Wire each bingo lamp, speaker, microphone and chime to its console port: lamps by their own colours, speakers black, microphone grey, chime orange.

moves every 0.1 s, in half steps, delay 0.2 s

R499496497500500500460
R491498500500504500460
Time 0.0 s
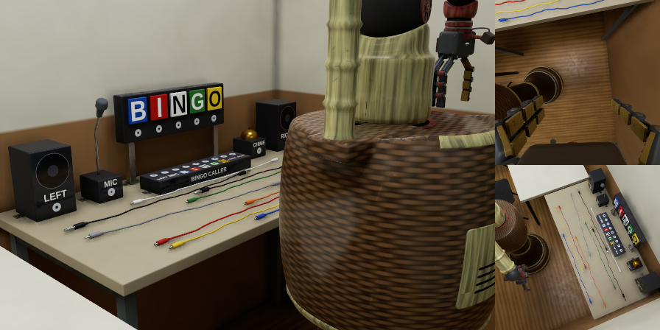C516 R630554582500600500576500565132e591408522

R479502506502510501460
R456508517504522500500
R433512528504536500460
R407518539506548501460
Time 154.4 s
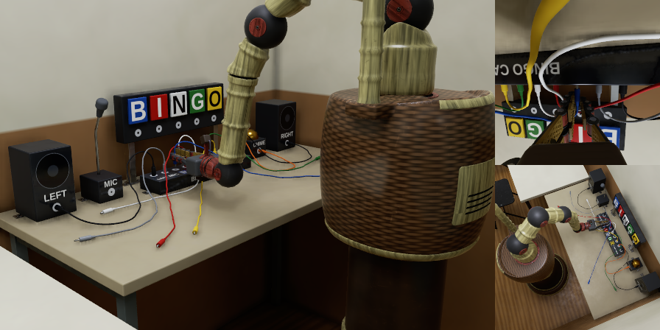C516 R446609662438503578422501438010e516506596

R503514499500504500500
R505514498498510499500
R504516495496514498500
R505522494495512497500
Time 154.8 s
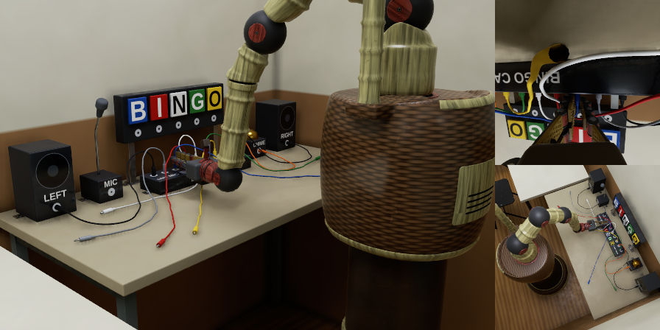C516 R446612662439502579421502439010e515510596

R508522493493510496500
R508522493493508496500
R508516493495508497500
hold
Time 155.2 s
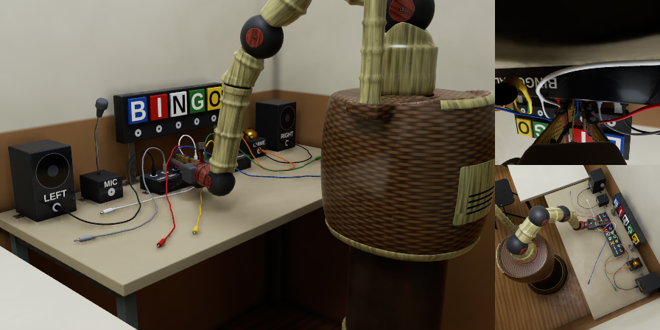C516 R446614662447502585415501447010e513513592

hold
hold
R507508495496500498500
R504502497498500499500
R504498497500500500500
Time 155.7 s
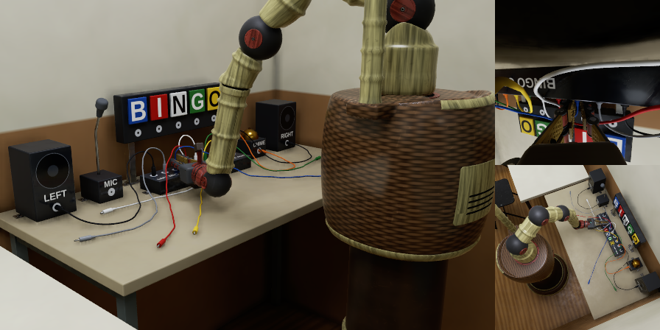C516 R446614662449502586414501449010e511513591

R501494498
hold
R501494498501500503500
hold
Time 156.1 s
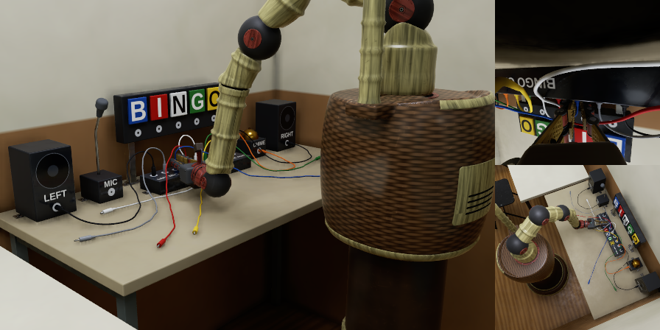C516 R446614662450502587414502450010e511513591

hold
R501492498500500500510
hold
hold
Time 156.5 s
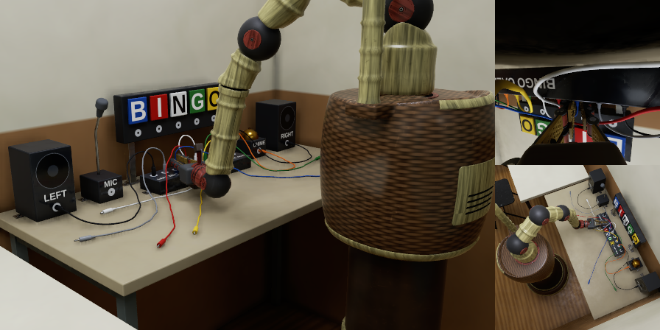C516 R446614662450501587413501450010e511513590

hold
hold
hold
hold
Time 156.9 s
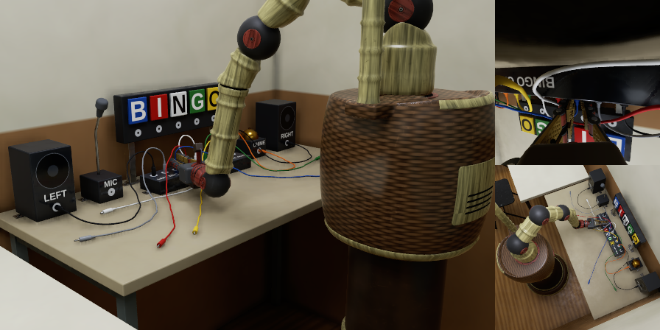C516 R446614662450501587413501450017e511513590

hold
hold
hold
R504496502
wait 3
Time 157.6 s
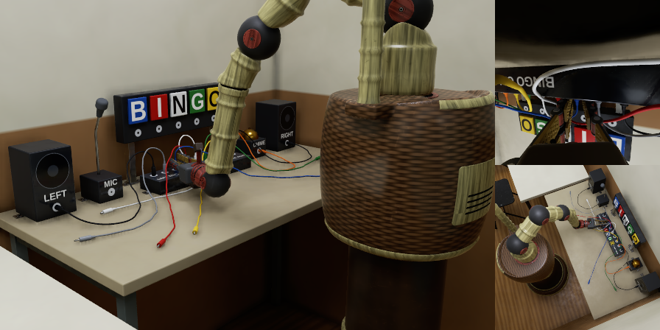C516 R446614662450501587413501450020e511513590

R508496493
R512494484
R519492469497500501500
R527486458494500504500
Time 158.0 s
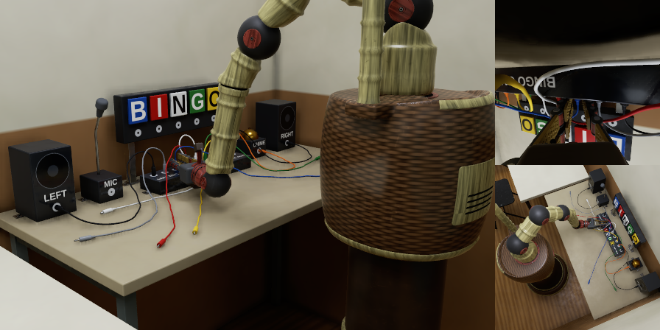C516 R446614661450502587413501450020e511513590

R538476441482502509500
R546464429470506516500
R551452427457512524500
R563448435448522530500
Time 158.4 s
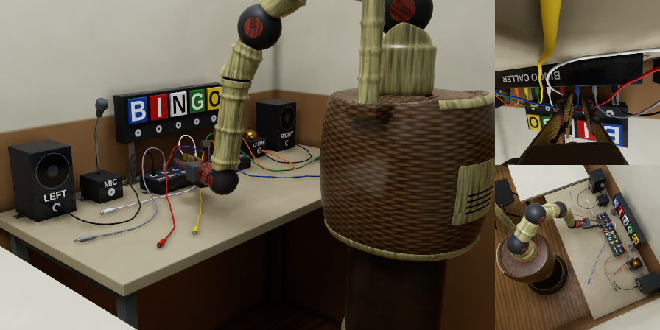C516 R451612653450506586413496450020e512506585

R573452455442534536500
R581464479441546538500
R590480506445556540500
R595494524449562540500
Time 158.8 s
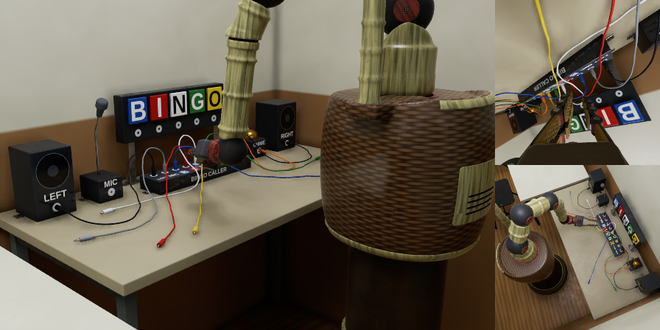C516 R466601639462530587412459475020e515481575

R599500535457568539500
R598500537461572539500
R596502536466574542500
R594500535471578541500
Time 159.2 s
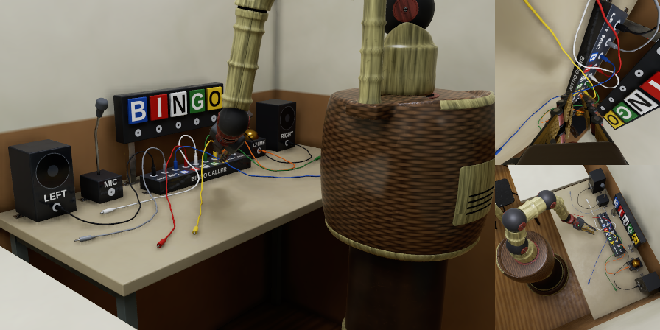C516 R485601644488553584429437530020e522465577

R593500532475580541500
R591500533478582540500
R589502532483584540500
R586500533487586540500
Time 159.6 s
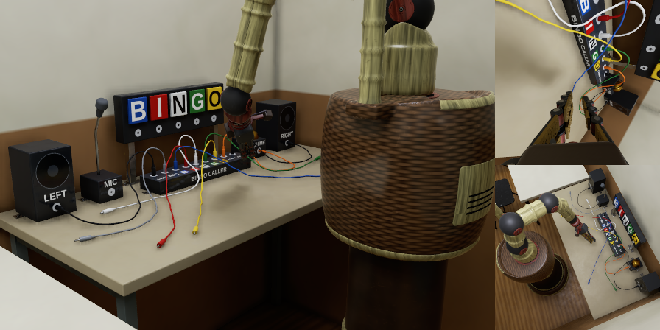C516 R504602651513569571477432570020e529456586

R587500531492588539500
R587500531495588538500
R585500530500590536500
R585498530504590533500
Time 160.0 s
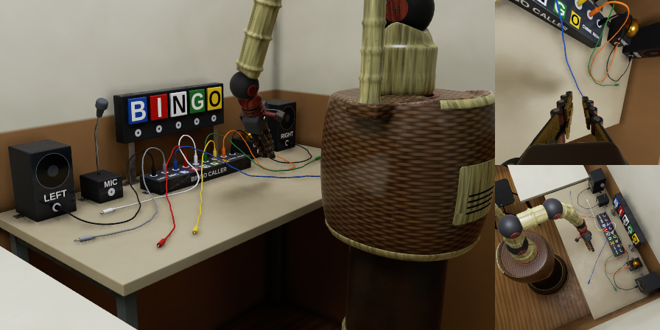C516 R522602658529581551541441569020e537451596

R587500531508592529500
R585500530509594527500
R585500530510594525500
R584498530513594524500
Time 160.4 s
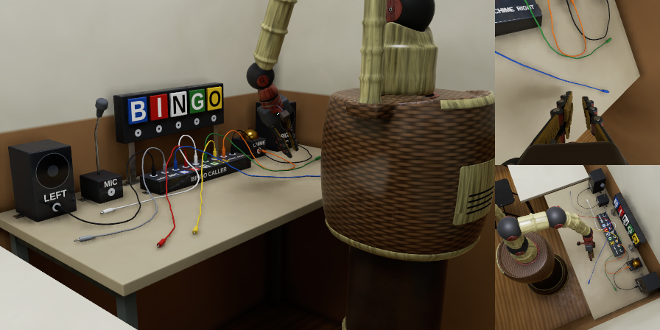C516 R539603664537587532586455523020e546449606

R584500530514594522500
R584500530513594520500
R582500529513594520500
R579504530515594520500
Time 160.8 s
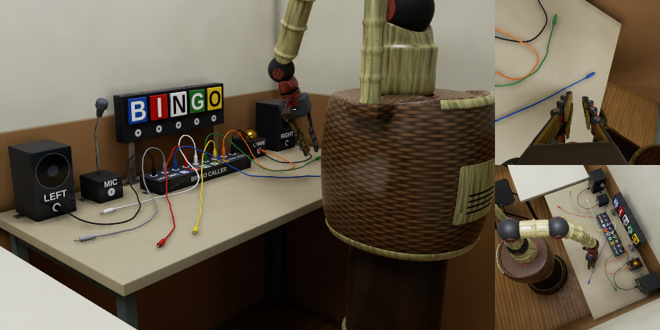C516 R556604671536592513586472458020e557449615

R577514529515590520500
R575526528515582520500
R566532525515566520500
R555532520514550516500
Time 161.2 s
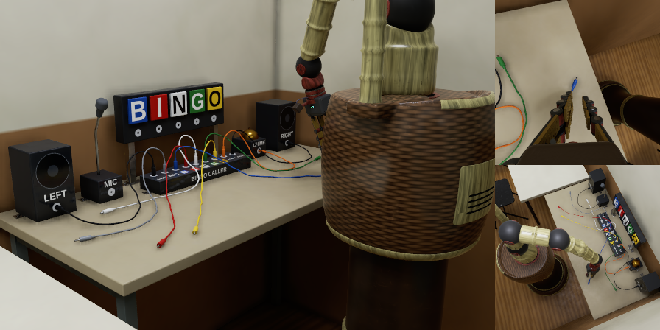C516 R572606677526596500544488411020e570450623

R539528512511532510500
R523520507506516505500
hold
R500500500502500501500
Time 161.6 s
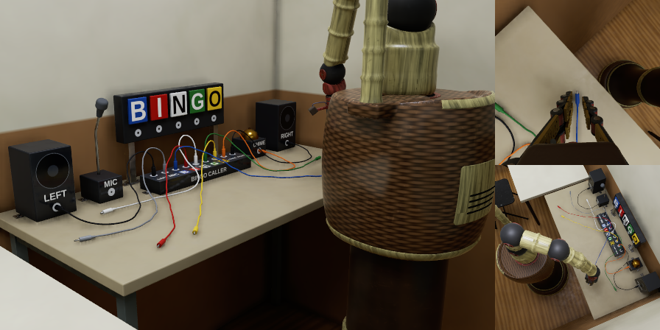C516 R583613681516599501512498401020e581455627

R499496497
hold
hold
hold
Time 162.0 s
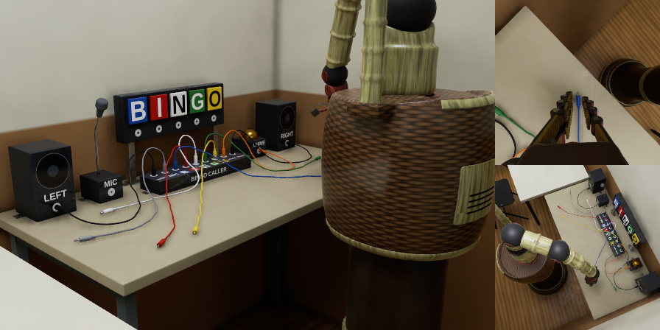C516 R583614682515599501511499401020e582456628

R497496496
hold
R497496496
hold
hold
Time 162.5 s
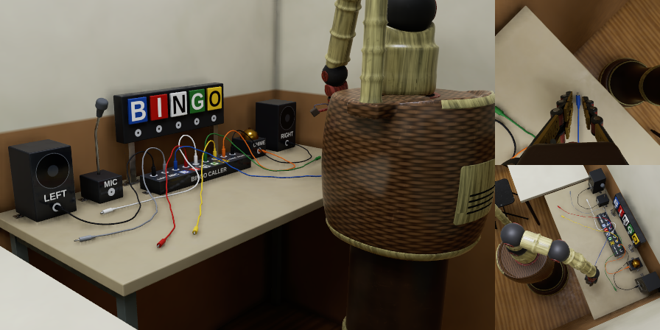C516 R583614682515599501512499401020e582455628

R489508495501500503500
R478522494499500506500
R471538490498498508500
R470544494499498511500
R480546490
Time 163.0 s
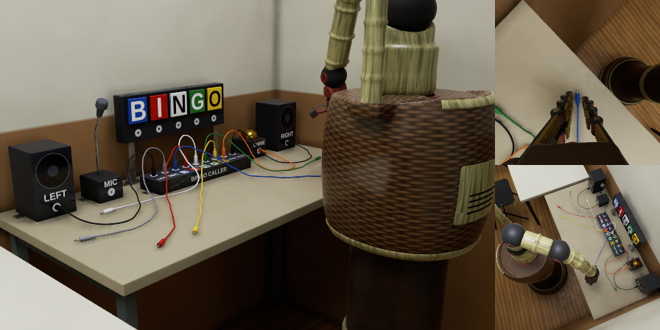C516 R581617681513599501512499401020e581457629

R493538496
R500526496
R502514496
R501510494500500500480
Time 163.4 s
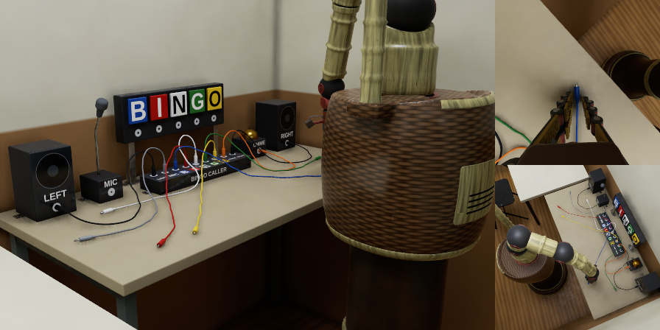C516 R577626680509600500513499401020e579464633

hold
hold
hold
hold
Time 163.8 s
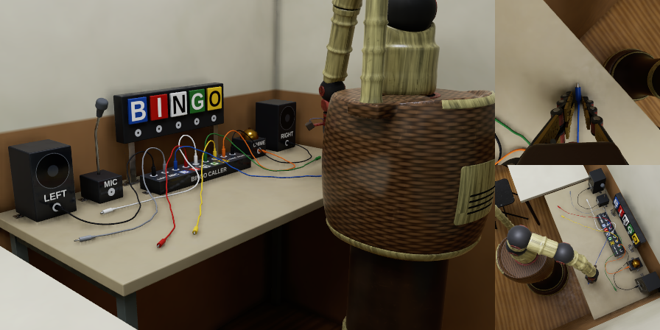C516 R577627681508600501513500401020e580465633

hold
hold
hold
hold
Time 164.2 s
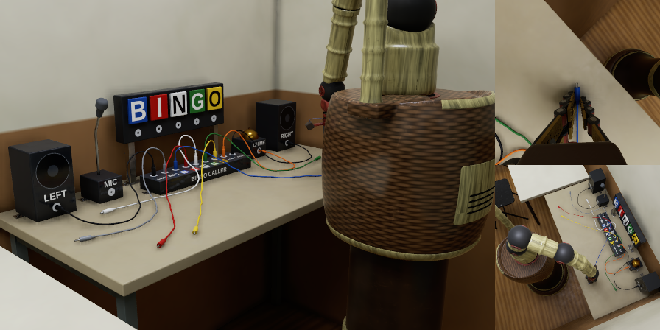C516 R577627682508600502512501401011e580465633

hold
hold
hold
R502498487
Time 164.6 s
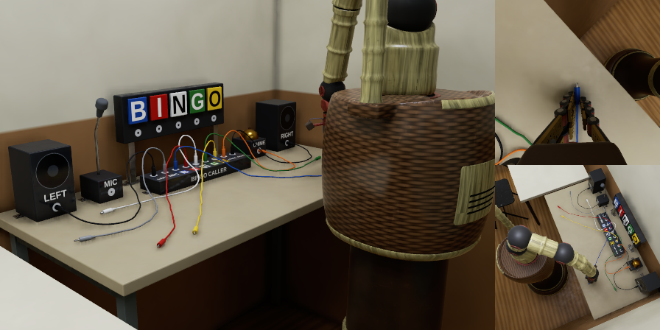C516 R577627681508600502512501401010e580465633

R500488487
R495470491498496499500
R486448493500492500500
R466436488500484500500
R445436480500476500500
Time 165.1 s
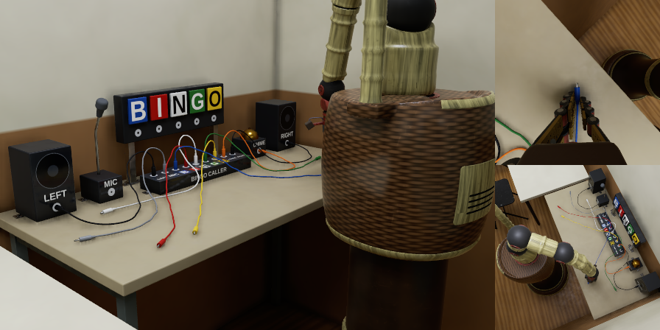C516 R577626680509600500513499401010e579463632

R417440473500464500500
R398448468499454502500
R383452465497446501500
R380454464497442501500
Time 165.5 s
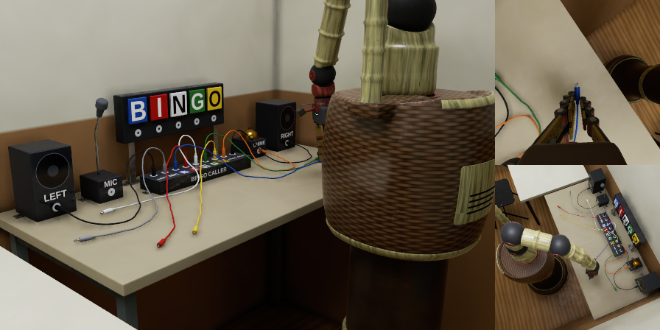C516 R566613677509600503530500405010e574452625

R376454462499442502500
R377456460498442504500
R376456462498442504500
R378456463497442501500e450486469
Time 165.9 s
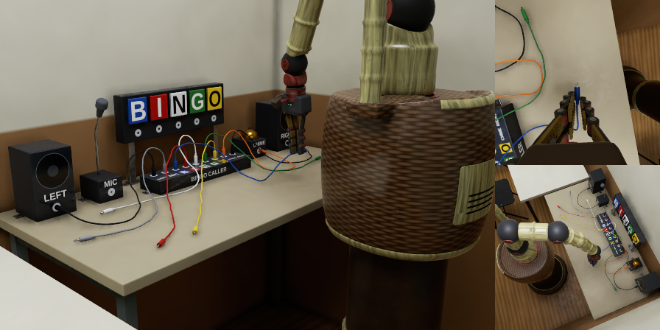C516 R541604670507600506565500424010e562445617

R377456465497444501500e450488469
R378456463496444503500e451490472
R377454465498442504500e452492475
R378456463498442504500
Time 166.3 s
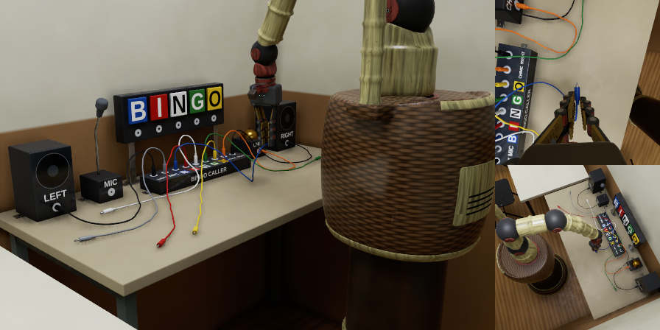C516 R516595662505600507590499457010e552441609

R377456465499442502500
R377456465499442502500
R376464471499442502500
R375474477498442504500
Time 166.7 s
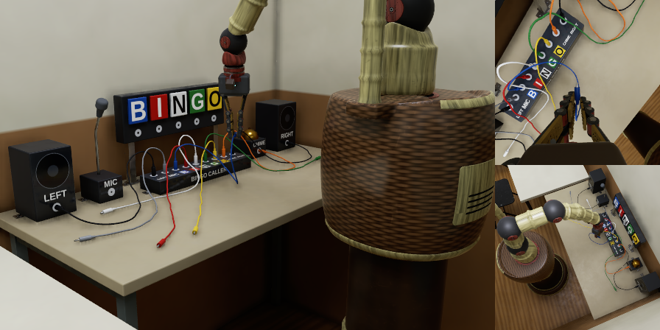C516 R490587654501600508600499496010e542439603

R374486485496442503500
R370494492499442502500
R371506500499444502500
R378512505500448504500
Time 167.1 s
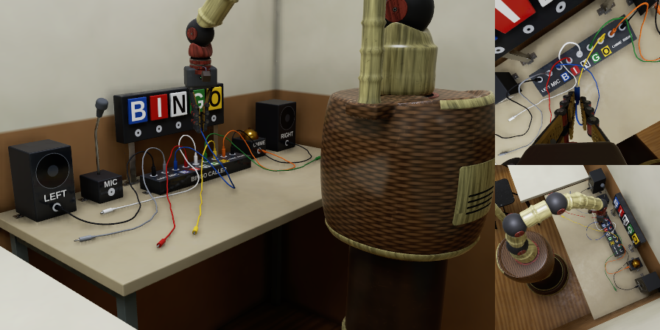C516 R463581649498600507593500537010e531442601

R392514512500456504500
R409512518500466504500
R432512520501480503500
R454510522501490503500
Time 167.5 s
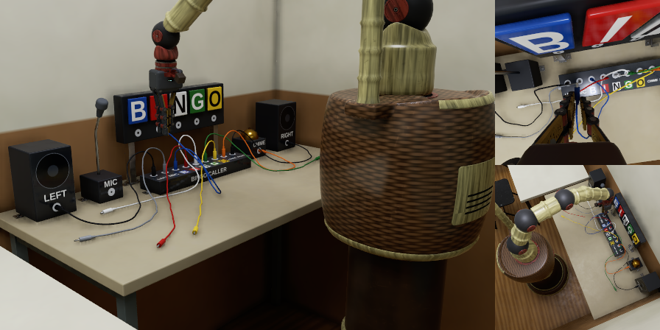C516 R438584650496600505573500568010e517454604

R475506519501496503500
R489502514
R496498507
hold
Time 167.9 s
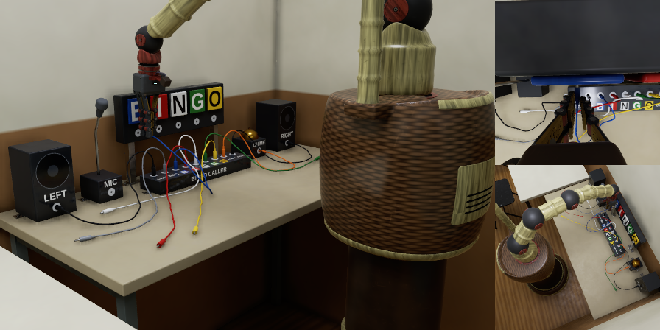C516 R426587654495600504566501576010e510463606

hold
hold
hold
hold
R506496501
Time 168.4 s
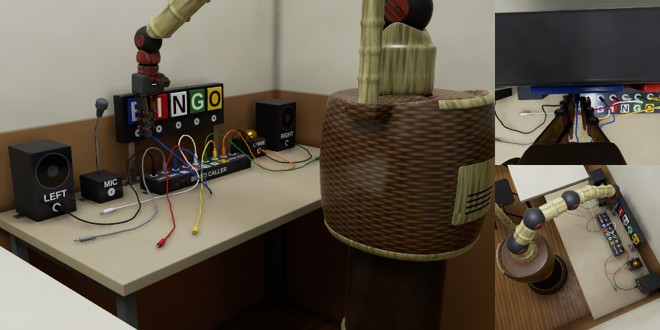C516 R425587655494600504566501575010e509464607

R508496502
hold
hold
hold
R499496502
